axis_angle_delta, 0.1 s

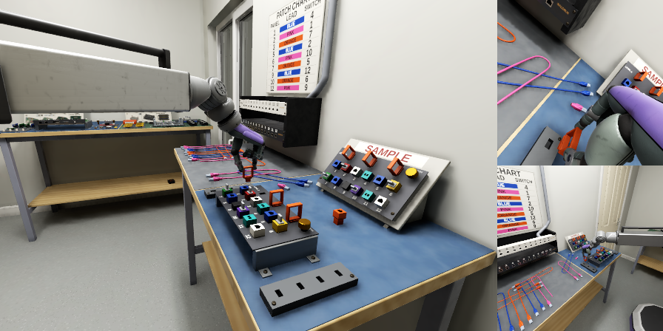R 682 546 82, 0 1 -100, 99 16 0, 9, tips 15 25 122, 16 66 123, 7 33 78, -8 30 71, -16 31 61. Base. Camera 530 -89 285, 22 93 -29, 97 -23 2

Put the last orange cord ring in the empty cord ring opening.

position: 0.6 -5.0 2.1; gripper: 0.0; thumb: 0.1 1.1 -0.3; index: 0.1 -1.3 -0.3; middle: 0.0 -0.1 -0.4; ring: 0.0 -0.1 -0.4; little: 0.1 0.0 -0.3
base: 0.0 0.0 0.0
